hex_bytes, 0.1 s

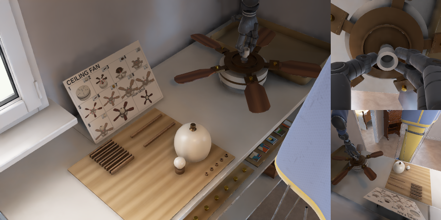R 350 1012 1559, 1 100 0, 65 -1 76, 30, tips 0 -26 176, 15 26 178, -15 26 178. Base. Camera 1996, -2 66 75, 100 3 0

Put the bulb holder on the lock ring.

801804813800800800E63800800800800800800800800800800800800
